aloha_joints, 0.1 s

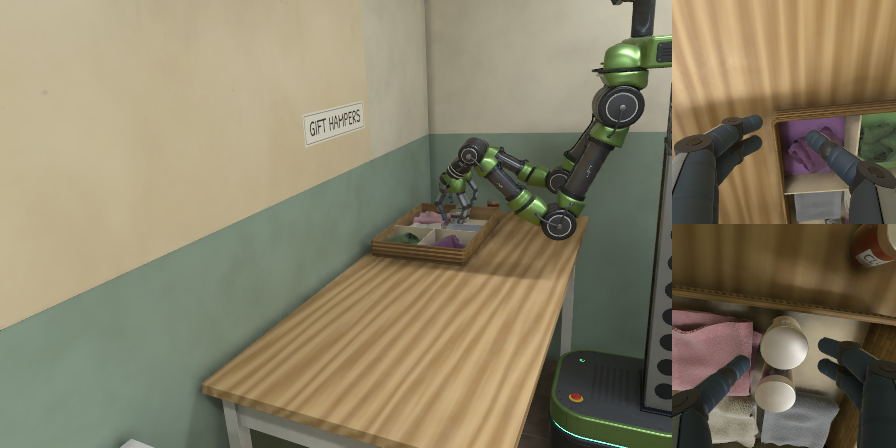R joints 2 24 94 9 -78 168, 658 -221 883, 0 0 -100, -98 -21 0, 68, tips 0 -43 145, 12 42 147, -12 41 146. L joints 13 17 121 16 -100 163, 546 297 967, 0 1 -100, 98 -21 0, 43, tips 0 31 145, 12 -29 147, -12 -29 147. Torso joints 568. Base. Camera 50 1968 1500, 47 -83 -29, -88 -47 -8
[0.223, 0.301, 2.109, 0.272, -1.751, 2.850, 0.34, 0.000, 0.031, 0.145, 0.012, -0.029, 0.147, -0.012, -0.029, 0.147, 0.031, 0.413, 1.642, 0.156, -1.368, 2.926, 0.54, 0.000, -0.043, 0.145, 0.012, 0.042, 0.147, -0.012, 0.041, 0.146, 0.568, 0.000, 0.000, 0.000]

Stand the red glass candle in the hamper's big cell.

[0.223, 0.301, 2.109, 0.272, -1.752, 2.850, 0.34, 0.000, 0.031, 0.145, 0.012, -0.029, 0.147, -0.012, -0.029, 0.147, 0.062, 0.402, 1.697, 0.178, -1.417, 2.902, 0.63, 0.000, -0.049, 0.145, 0.012, 0.048, 0.147, -0.012, 0.048, 0.146, 0.568, 0.000, 0.000, 0.000]
